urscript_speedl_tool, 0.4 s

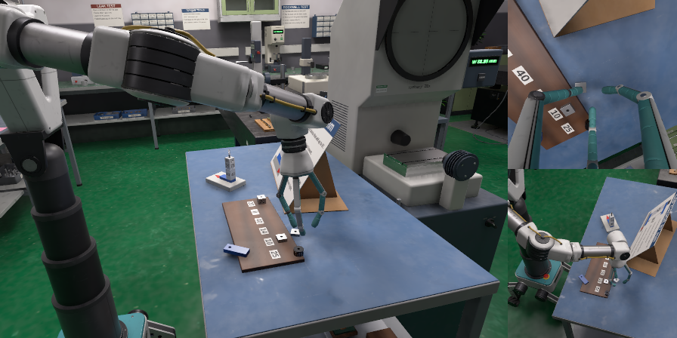R 113 463 726, 12 99 -11, 72 -16 -67, 44, tips 0 -28 200, 25 14 200, -24 14 200. Base. Camera 498, -1 38 92, 100 3 0

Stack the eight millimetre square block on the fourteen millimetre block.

speedl(in_tool([0.017, 0.008, 0.019, -0.01, 0.00, 0.00]), a=5)
rq_move(191)
set_thumb([0.000, 0.000, 0.000])
set_index([0.000, 0.000, 0.000])
set_middle([0.000, 0.000, 0.000])
set_base([0.000, 0.000, 0.000])
